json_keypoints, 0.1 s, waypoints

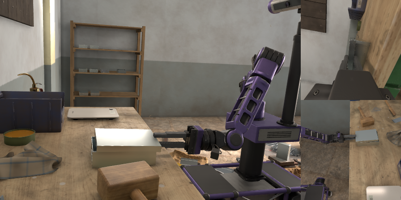R 627 434 52, 100 0 3, 3 -8 -100, 18. Camera 838 1155 317, -24 -95 -19, -97 24 6
{"arm": {"points": [507.2, 434.0, 48.0, 626.5, 435.8, 70.8, 627.8, 433.0, 33.3]}}

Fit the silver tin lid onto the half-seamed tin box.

{"arm": {"points": [508.1, 433.9, 48.0, 627.4, 434.5, 69.3, 628.6, 431.8, 35.3]}}
